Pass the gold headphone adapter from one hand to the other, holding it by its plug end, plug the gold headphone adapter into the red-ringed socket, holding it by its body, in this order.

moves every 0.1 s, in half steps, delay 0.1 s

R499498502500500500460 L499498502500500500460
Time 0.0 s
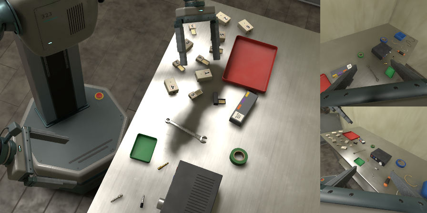C557 R454779378576563518525497403128e346794390 L549777468515566426417469454128e581770581

R501500503500500500460 L497500501500498500460
R504502505499500502460 L496502500501496503460
R513510510500500504460 L492510493504490509460
R524520514499502506460 L487522486507482516460
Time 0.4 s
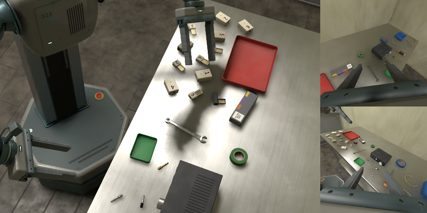C557 R455779379575564518525497403048e347794390 L549778468516567427418467452059e581771579

R535530520499502509478 L483534477512474523475
R544536523498504511500 L480544470514470529500
R550540526498504511500 L478546466514466531500
R550542529498504511500 L476550465516464532500
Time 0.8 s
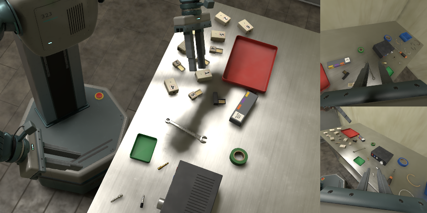C557 R463786382571569516524498403026e352795389 L546785463516575436435459436034e583773566

R549542531498502511500 L475550463516464532500
R550542529498502512500 L475552460516464532500
R550542529499502513500 L475554458516462532500
R550542529499504513500 L475556458516462532500
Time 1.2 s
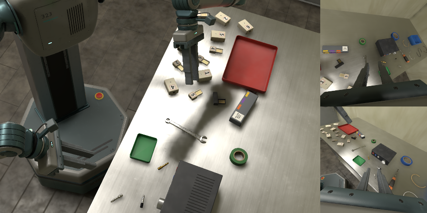C557 R471793387566573515523499403026e360796388 L542794456513583446458455421034e583777550

R550542529499504513500 L475556456518464533500
R550542529498504512500 L475556456518464533500
R550540529498504512500 L474558453516464532500
R550542529498504511500 L473560450517464531500
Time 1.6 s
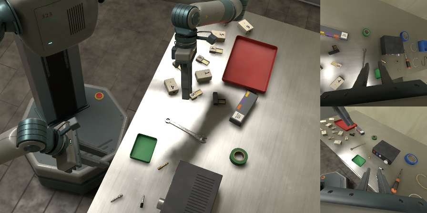C557 R479799391562578513520500402026e369797387 L539802449508589455480458412034e581781537

R550540529498502511500 L475560447517464531500
R550542529499502513500 L475560444516464532500
R550542529499504513500 L475562444516462532500
R550542529499504513500 L476564442516462532500
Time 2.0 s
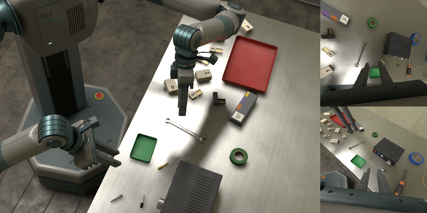C557 R487806395556582512519501402026e379798387 L535813440499594465506465406034e577787527

R550540529498504512500 L475564439517462531500
R550540529498504512500 L474564437517464531500
R550542529498504511500 L474566437517464531500
R550542529498502511500 L475566435516464532500
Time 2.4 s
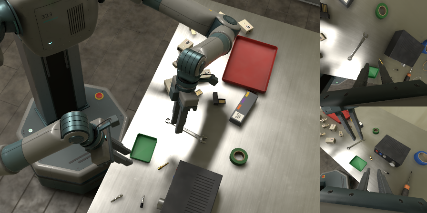C557 R495813400550586510517501401026e389799388 L531823430489596474531478407034e572794517

R550540529498502511500 L476566433514462531500
R549540528498502512500 L475566431515464530500
R543534525498504511500 L479558437513468526500
R535528520499504509500 L483548449511474520500
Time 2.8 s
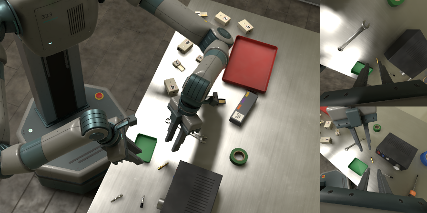C557 R504820404545589508515502401026e399800390 L528834419476595479551494414034e566801509

R523518513499502506500 L488530465506482513500
R511508509 L492516482503490506500
hold
hold
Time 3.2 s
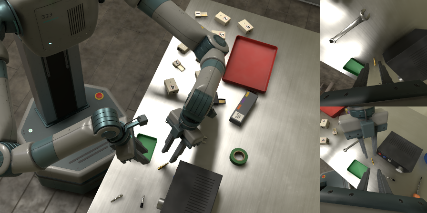C557 R507823405542590508514502401026e403800391 L527839414472594480558500419034e563803506

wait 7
R498498503 L498496503
R496496502
hold
hold
hold
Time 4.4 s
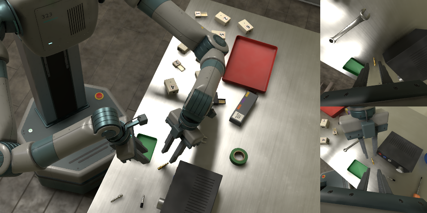C557 R506823406542590508514502401026e403800391 L526838414472594480558500419034e563803506

L499498502500500500484
hold
L500500500
L500506500
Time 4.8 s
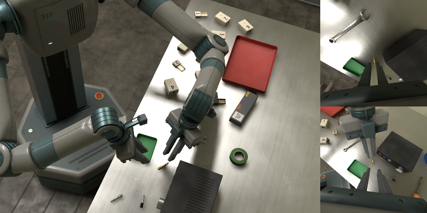C557 R506823406542590508514502401026e403800391 L527838414472594480558500419018e563803506

L499516497
L494534494
L489548491
L485554489
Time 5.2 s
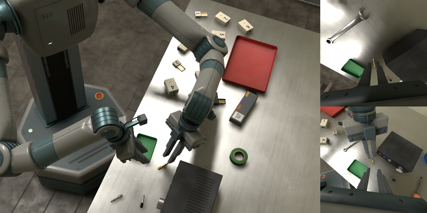C557 R506823406542590508514502401026e403800391 L526843413472594480558500419018e562805506

L485550489
L488536493
L492520498
hold
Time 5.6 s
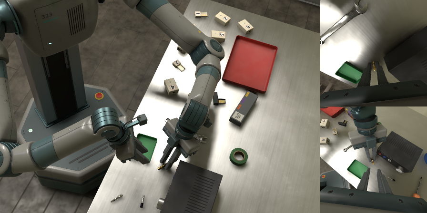C557 R506822406542590508514502401026e403800391 L524850412472594480558500418018e561808505

L497506501
R499500502
L497506501500500500482
hold
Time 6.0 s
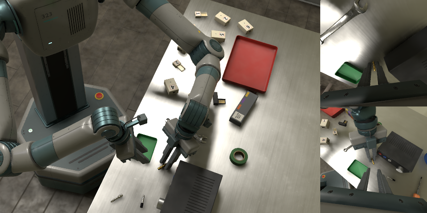C557 R506823406542590508514502401026e403800391 L524850412472594480558500418004e561808505

hold
hold
L497502501
L497498501
L495484501500502500500
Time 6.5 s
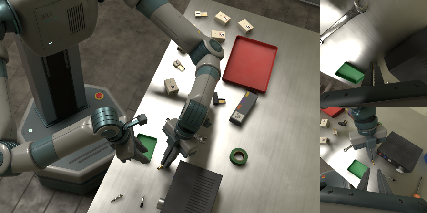C557 R506823406542590508514502401026e403800391 L524850412472594480558500418005e560808505

L489462503497506501500
L484442500494516499500
L480432495489528498500
R499498502 L477432487486538497500
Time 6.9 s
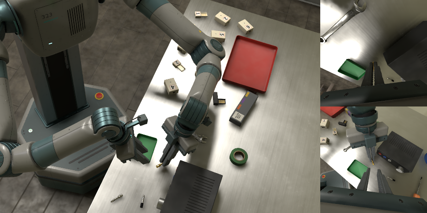C557 R507823406542590508514502401026e403800391 L522843411471594480552497414005e561805504

L476436482484544496500
L477440480481546496500
L480446482481546496500
L485456487486540497500
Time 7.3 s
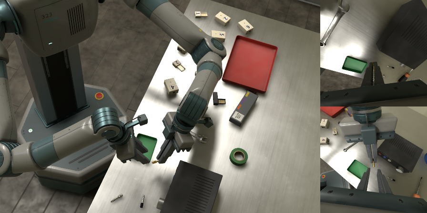C557 R507823406542590508514502401026e403800391 L519833408468592479529488405005e561800500

L489470491489528498500
L493482496494516499500
hold
hold
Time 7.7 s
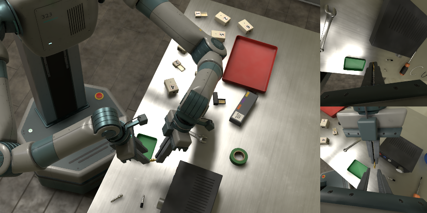C557 R507823406542590508514502401026e403800391 L518829407466592478516483403005e560798498

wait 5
R500502500501500498500
R501508498
R505520499501498498500
R512532500
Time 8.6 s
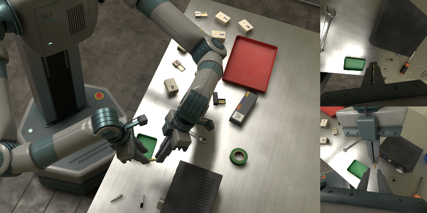C557 R507824405543590508515502401026e403801391 L518829407466592478516483403005e560798498

R517540503
R519542504
R516532504
R509520505
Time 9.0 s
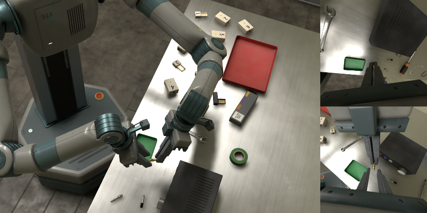C557 R510830405543590509515502401026e404804393 L518829407466592478516483403005e560798498

R505510503
hold
hold
hold
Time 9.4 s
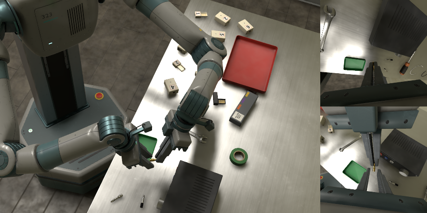C557 R511832406543590509515502401026e404805393 L518829407466592478516483403005e560798498

R497498501501500498474
hold
hold
hold
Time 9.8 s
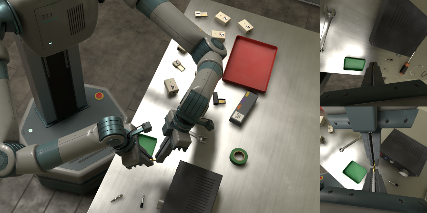C557 R511832406543590509516503401008e404805393 L518829407466592478516483403005e560798498

R499498502 L498498503500502500517
hold
hold
hold
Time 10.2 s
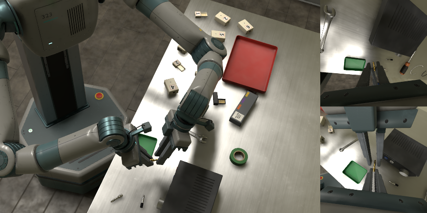C557 R511832406543590509515503401008e404805393 L518829407466592479516483403022e560798498

L499494502
L501490503
L505476507
L510462515498498499500
R498500503498504499500 L507460532497496498500
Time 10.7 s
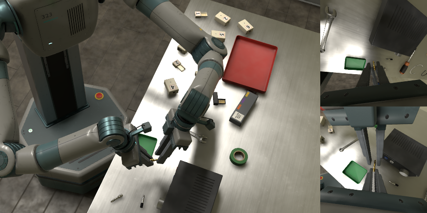C557 R511832406543590509515503401008e404805393 L519826408467592478516483403022e561797498

R501504505498512499500e505514507 L496470555495494497500
R505512507498522496500 L479490580493492496500
R514520512498532496500 L465508602492490498500
R520528514499540495500 L457520616490490497500
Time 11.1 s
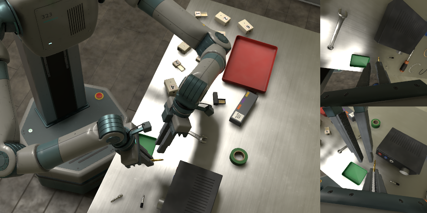C557 R512834406545589504505501400008e404808394 L517824418470591473520479404022e566799507

R529534514499544495500 L450524623490488497500
R535534511497546494500 L449526625490488497500
R541534509497548494500 L449526621490488497500
R538530506497542494500 L457522602492490498500
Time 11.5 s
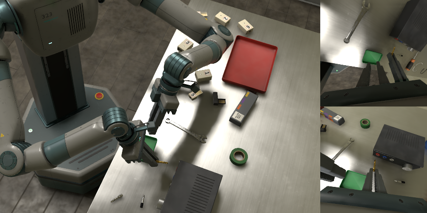C557 R517840408547588491480501402008e409814399 L509828438474590466526472407022e570805522

R530522504497534494500 L468516576
R518512501498522496500 L479508548498496499500
R507506500 L486504524
hold
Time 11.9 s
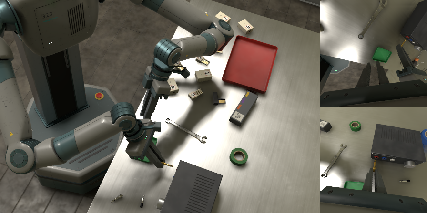C557 R521843409547587483465500406008e413817402 L505830448476590462529469409022e571808529

R500498500500502500500
hold
hold
hold
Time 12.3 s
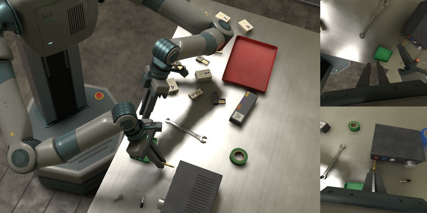C557 R521843409547587483465500406008e414817402 L505830448476590463529470409022e571808529

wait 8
L498498499
hold
hold
hold
R497500501
R497500498502502501500
R500500496501502503500
R507498492
